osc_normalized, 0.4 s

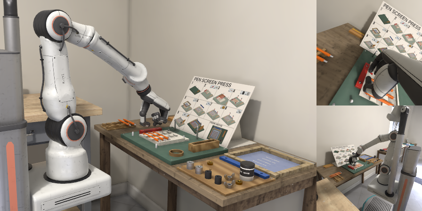R 517 70 44, -3 14 -99, 99 -15 -5, 5, tips 24 47 155, 26 86 157, 9 62 105, -14 57 94, -31 56 84. Base. Camera -464 -1100 455, 64 74 -20, 76 -65 3

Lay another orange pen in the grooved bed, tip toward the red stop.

[0.036, 0.478, 0.022, -0.097, -0.153, 0.001, 0.92, 0.000, 0.000, 0.000, 0.000, 0.000, 0.000, 0.000, 0.000, 0.000, 0.000, 0.000, 0.000, 0.000, 0.000, 0.000, 0.000, 0.000, 0.000]
